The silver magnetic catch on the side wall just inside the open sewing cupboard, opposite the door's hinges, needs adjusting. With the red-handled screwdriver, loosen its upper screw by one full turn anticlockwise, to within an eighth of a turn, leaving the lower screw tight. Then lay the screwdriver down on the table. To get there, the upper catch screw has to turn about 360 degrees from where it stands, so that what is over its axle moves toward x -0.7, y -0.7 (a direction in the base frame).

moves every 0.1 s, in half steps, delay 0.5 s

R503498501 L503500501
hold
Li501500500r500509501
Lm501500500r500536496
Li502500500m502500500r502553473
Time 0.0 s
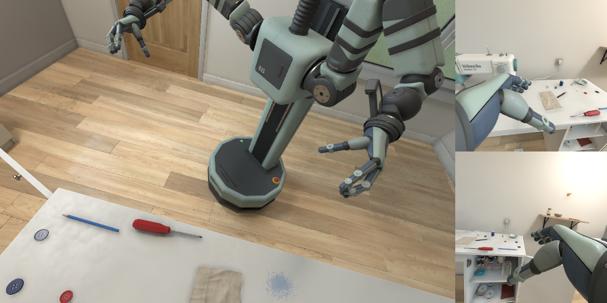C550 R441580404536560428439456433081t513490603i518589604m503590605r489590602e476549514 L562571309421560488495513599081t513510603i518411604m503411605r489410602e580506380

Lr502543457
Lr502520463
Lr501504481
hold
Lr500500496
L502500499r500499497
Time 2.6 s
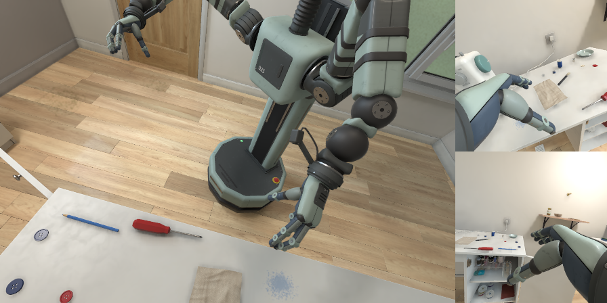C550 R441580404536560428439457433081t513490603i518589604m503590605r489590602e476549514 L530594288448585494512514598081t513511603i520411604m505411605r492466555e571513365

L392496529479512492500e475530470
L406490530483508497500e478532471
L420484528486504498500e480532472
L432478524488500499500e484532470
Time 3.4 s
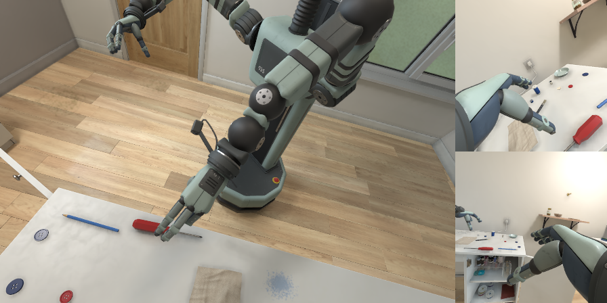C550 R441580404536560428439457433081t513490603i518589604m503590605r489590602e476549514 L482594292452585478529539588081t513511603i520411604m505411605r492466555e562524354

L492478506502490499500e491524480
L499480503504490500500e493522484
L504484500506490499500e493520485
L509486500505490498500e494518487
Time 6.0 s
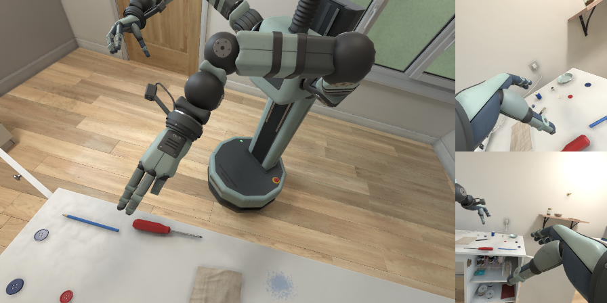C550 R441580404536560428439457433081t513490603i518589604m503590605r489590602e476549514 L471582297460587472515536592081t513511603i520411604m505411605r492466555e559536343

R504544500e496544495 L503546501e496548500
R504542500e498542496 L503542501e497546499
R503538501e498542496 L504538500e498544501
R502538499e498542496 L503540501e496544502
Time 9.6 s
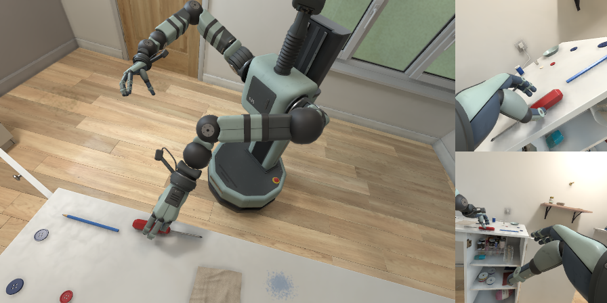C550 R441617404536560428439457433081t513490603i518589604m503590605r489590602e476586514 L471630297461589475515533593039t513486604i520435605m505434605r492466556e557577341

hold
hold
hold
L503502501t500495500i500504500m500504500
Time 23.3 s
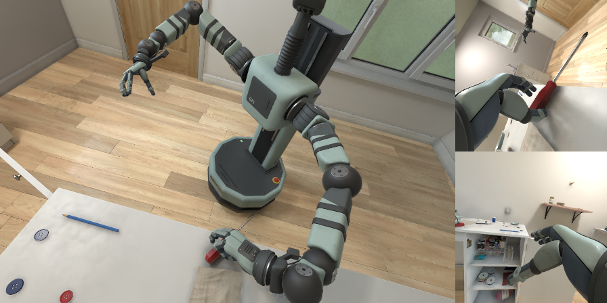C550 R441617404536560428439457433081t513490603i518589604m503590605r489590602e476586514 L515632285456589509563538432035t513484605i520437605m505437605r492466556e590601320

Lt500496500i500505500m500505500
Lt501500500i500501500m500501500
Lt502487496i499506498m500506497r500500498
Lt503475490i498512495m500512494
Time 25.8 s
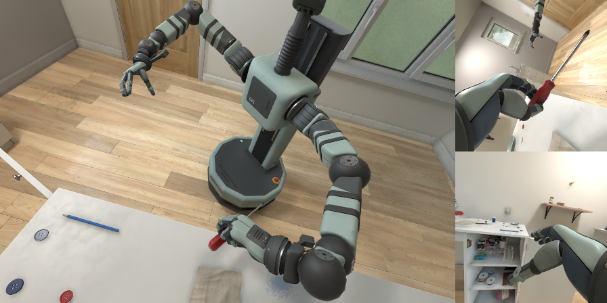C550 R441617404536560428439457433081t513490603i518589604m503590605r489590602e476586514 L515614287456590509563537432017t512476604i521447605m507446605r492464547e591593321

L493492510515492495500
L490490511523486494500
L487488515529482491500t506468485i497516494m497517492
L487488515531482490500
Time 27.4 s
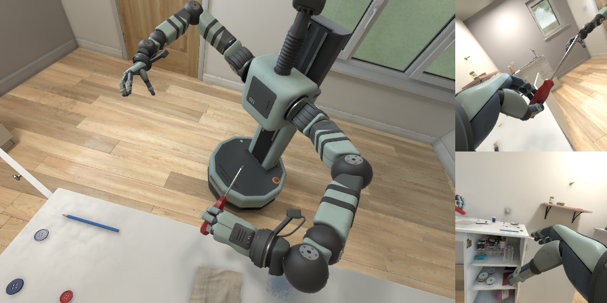C550 R441617404536560428439457433081t513490603i518589604m503590605r489590602e476586514 L506608296465580549587547487017t513476604i520446605m505447605r492464547e592592322

L481486511532484488500
L481486511533484485500
L479488512532484483500
L479488512532484483500
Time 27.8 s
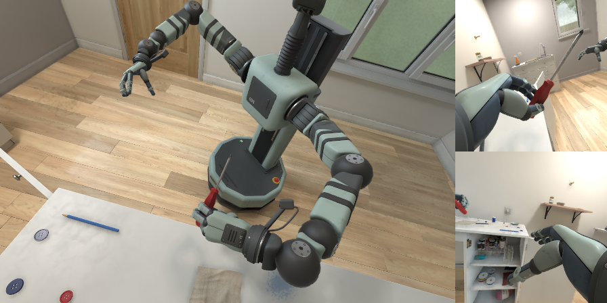C550 R441617404536560428439457433081t513490603i518589604m503590605r489590602e476586514 L502605298466569564592538508017t513476604i520446605m505447605r492464547e592592322

L479488512533484485500
L478488510533484485500
L478488510532484483500
L478488510530484484500
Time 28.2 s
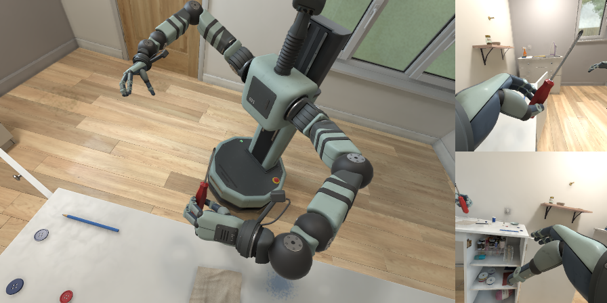C550 R441617404536560428439457433081t513490603i518589604m503590605r489590602e476586514 L498601301465557575594524526017t513476604i520446605m505446605r492464547e592591322

L478490510530484484500
L480492509532482483500
L477492508532482483500
L477492508530482484500
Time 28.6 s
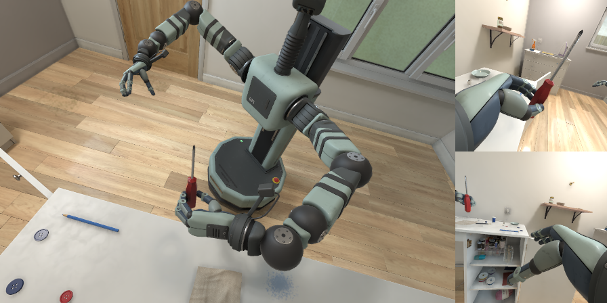C550 R441617404536560428439457433081t513490603i518589604m503590605r489590602e476586514 L493599303461542582591505541017t513476604i520446605m505446605r492464547e590591322

L477494508529482482500
L478494510531482481500
L478494510530480484500t501477491
L477496508529480482500
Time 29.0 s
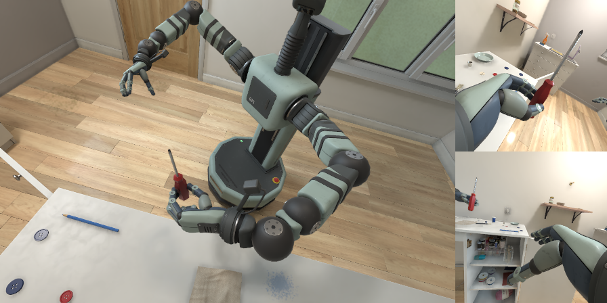C550 R441617404536560428439457433081t513490603i518589604m503590605r489590602e476586514 L488597304456528585585483550017t513476604i520446605m505446605r492464547e589590323

L477498508529480482500
L477498508529480482500
L479500507529478482500
L479500507529478482500
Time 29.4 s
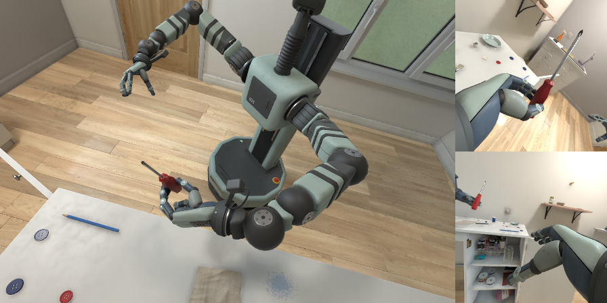C550 R441617404536560428439457433081t513490603i518589604m503590605r489590602e476586514 L482595306447516584575461554017t513476604i520446605m505446605r492464547e587589323

L480500509527478483500
L480502509527478483500
L480502509527476483500
L479504507527476483500
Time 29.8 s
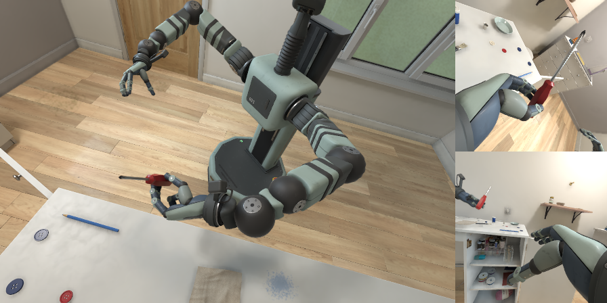C550 R441617404536560428439457433081t513490603i518589604m503590605r489590602e476586514 L477595307437506577560441554017t512476604i520446605m505446605r492464547e584587324

L481504507526476484500
L484506507525474482500
L484506507525474482500
L484504509524474485500
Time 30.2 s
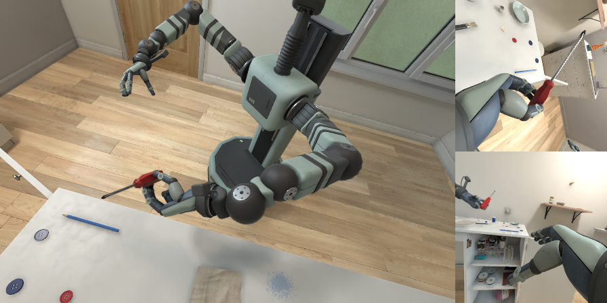C550 R441617404536560428439457433081t513490603i518589604m503590605r489590602e476586514 L472595308425500567543424548017t512476604i520446605m505446605r492464547e581586325

L486506508522472486500e475500507
L488508508522470486500
L488508508522470486500
L488508508522470486500
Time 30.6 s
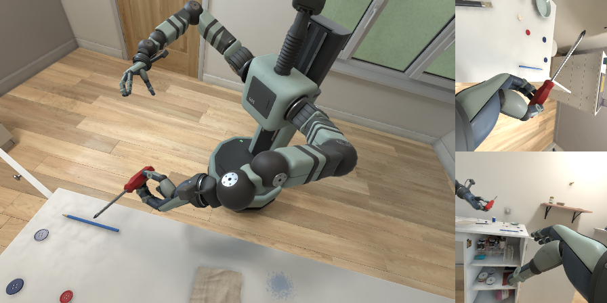C550 R441617404536560428439457433081t513490603i518589604m503590605r489590602e476586514 L467597309414499552524411538017t512476604i520446605m505446605r492464547e577584327

L491508509520470486500
L493508510518468487500t503476491i498513496m500513495
L493508510518466487500t504473489i497515495m500514494
L493506510517466488500t504470487i497517494m499516493
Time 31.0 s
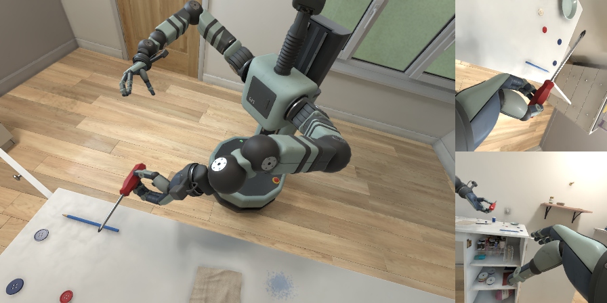C550 R441617404536560428439457433081t513490603i518589604m503590605r489590602e476586514 L464599310406501533508404526017t512476604i520446605m505446605r492464547e573583329

L495506509515466489500t504469486i497517493m499517492
L498504510515464489500
L501504511514464492500
L501502511512464492500
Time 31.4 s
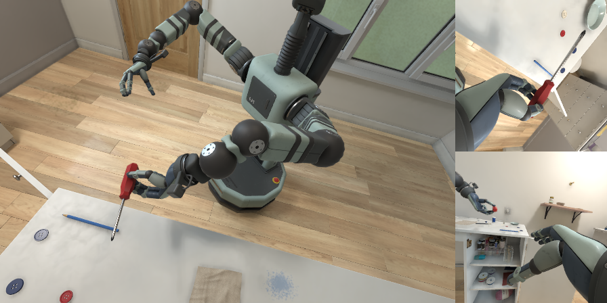C550 R441617404536560428439457433081t513490603i518589604m503590605r489590602e476586514 L461601311401507512494401512017t512476604i520446605m506446605r492464547e569581332

L503502512510462493500
L503502512511462495500
L504500514509462496500
L506498513507460497500e474484534
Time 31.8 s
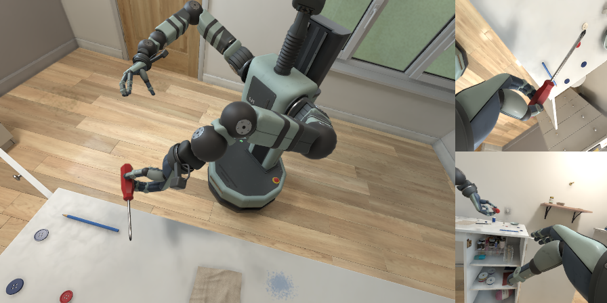C550 R441617404536560428439457433081t513490603i518589604m503590605r489590602e476586514 L460603312402516488484401497017t512476604i519447605m507446605r492464547e564579336

L507496516504460498500t505468485e477478537
L510494517503460501500e479478536
L510494517503460503500e477480537
L512492517502462504500e476482539
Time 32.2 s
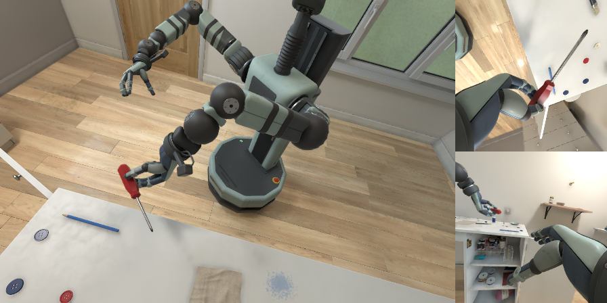C550 R441617404536560428439457433081t513490603i518589604m503590605r489590602e476586514 L460604313408521467482402487017t512476604i519447605m508446605r492464547e560577339

L512490517500464504500e476486539
L511490515500468504500e478488539
L508492512499478503500e481490531
L506496508499486503500i499516494m497517491e488494521
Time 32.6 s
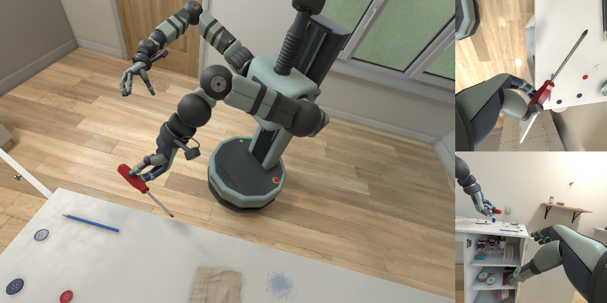C550 R441617404536560428439457433081t513490603i518589604m503590605r489590602e476586514 L462603316423524440487403478017t512476604i519447605m508446605r492464547e554572348

hold
hold
L504498498
hold
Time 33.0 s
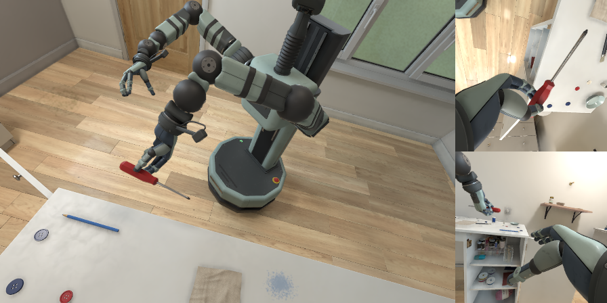C550 R441617404536560428439457433081t513490603i518589604m503590605r489590602e476586514 L464602318439522424496403475017t512476604i519447605m508446605r492464547e551569355

hold
Lt506468485i496515495m496518491
L504500498
L505500498
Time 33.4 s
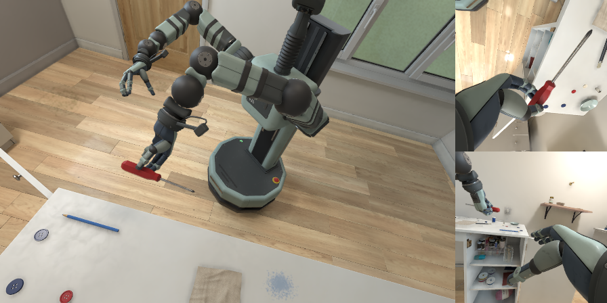C550 R441617404536560428439457433081t513490603i518589604m503590605r489590602e476586514 L464602319442521421498403475017t512476604i521447605m508446605r492464547e550568356

L505500498i498517493m501515492
hold
hold
hold
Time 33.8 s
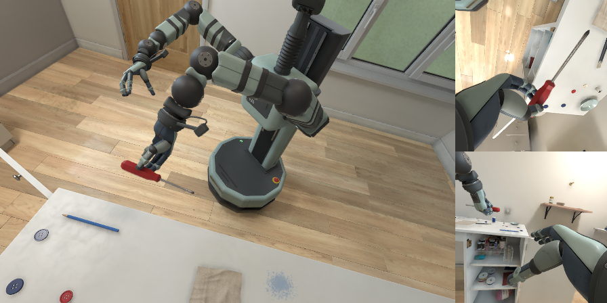C550 R441617404536560428439457433081t513490603i518589604m503590605r489590602e476586514 L464601319442521421498403475017t513475604i520446606m504447605r492464547e550568356

R503502501 L504502500
R503512501e498514496 L504512500e495516504
R504524498e498526496 L502524499e494530505
R502534499e498536496 L502534499e494540505
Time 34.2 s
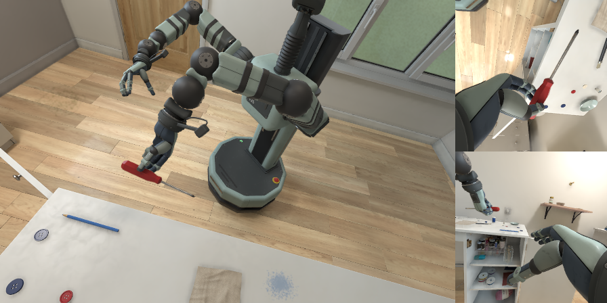C550 R441617404536560428439457433081t513490603i518589604m503590605r489590602e476586514 L465602318442521421498403475017t515476604i521446605m506447605r492464547e551568355

R502540499e498542496 L502542499t502469486m498516492e496544502
R503550501e497548497 L504552500e497550499
R504554498e497552497 L504556500e497552497
R502552499e497550497 L504552500e497552497
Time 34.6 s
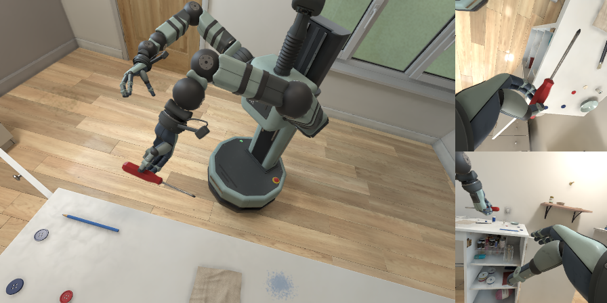C550 R441620405536560428439457433081t513490603i518589604m503590605r489590602e476589514 L465604318442522421498403475017t515476604i521446605m506447605r492464547e551571356

R503548501e497548497 L503550501e496552500
R503544501e499546498 L503546501e495550502
R504544500e498546496 L502544499e495550502
R502542499e498546496 L502542499e495548502
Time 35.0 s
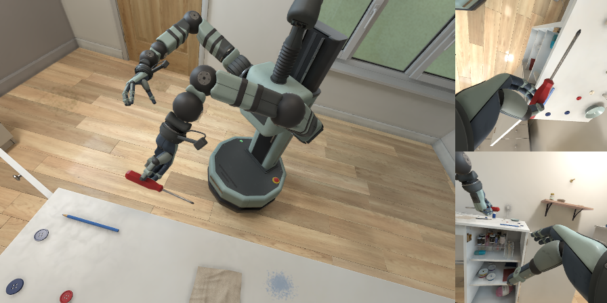C550 R441630404536560428439457433081t513490603i518589604m503590605r489590602e475598514 L465615318442521421498403475017t514476604i521446605m505447605r492464547e551581355

R502544499e497546497 L504544500e496548502
R502544499e497548497 L504546500e496548502
R503544501e499548498 L504544500e495548502
R503544501e499548498 L502546499e495550502
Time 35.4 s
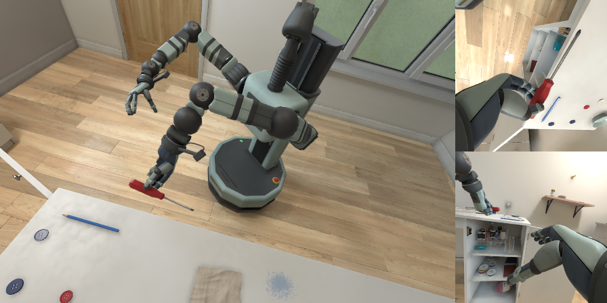C550 R441640405536560428439457433081t513490603i518589604m503590605r489590602e475608514 L465625318442521421498403475017t514476604i521446605m505447605r492464547e551591355

R503546501e498548496 L503548501e494550501
R502546499e497548497 L503548501t502469485e496550500
R502546499e497546497 L503544501e496548502
R502542499e498544496 L502542499e495546502
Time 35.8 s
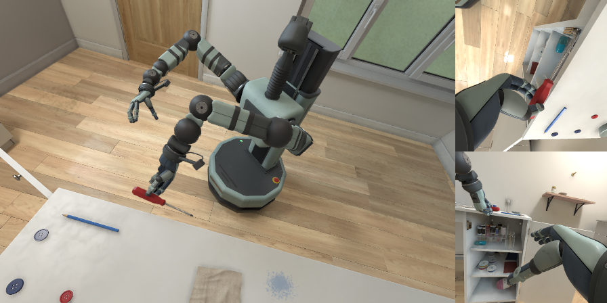C550 R441650404536560428439457433081t513490603i518589604m503590605r489590602e475618514 L465635318442522421498403475017t514476604i521446605m505447605r492464547e551600355

R503542501e498544496 L502542499e495546502
R502540499e499544498 L504542498e496546502
R502538499e499544498 L504538500e495546504
R502528499e502540499 L503528501e495542509
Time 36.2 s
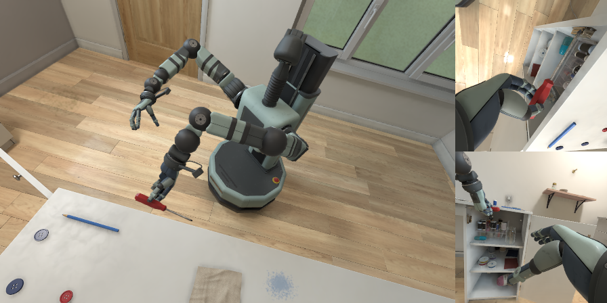C550 R441660404536560428439457433081t513490603i518589604m503590605r489590602e475628514 L465645318442522421498403475017t513476604i521446605m505447605r492464547e551610355

R503516501e500526500 L503518501e494528507
hold
hold
L502500499
